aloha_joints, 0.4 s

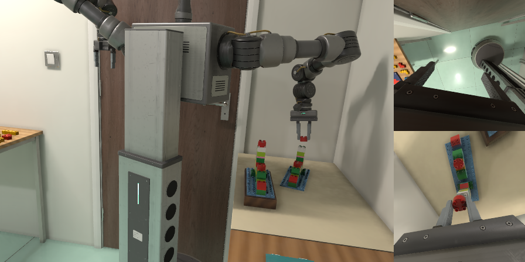R joints 102 46 -124 108 -75 1 142, 449 -402 175, -12 -16 -98, -13 98 -15, 30. L joints 44 140 -38 138 -73 34 109, 140 546 425, 0 0 -100, 0 -100 0, 110. Torso joints 795. Base. Camera -896 -687 496, 82 52 -24, 55 -84 6
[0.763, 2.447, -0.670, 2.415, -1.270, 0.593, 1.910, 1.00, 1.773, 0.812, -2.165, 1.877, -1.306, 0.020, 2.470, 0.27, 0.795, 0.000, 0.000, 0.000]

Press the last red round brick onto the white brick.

[0.763, 2.445, -0.673, 2.413, -1.270, 0.591, 1.908, 1.00, 1.760, 0.787, -2.157, 1.859, -1.303, 0.026, 2.469, 0.00, 0.795, 0.000, 0.000, 0.000]
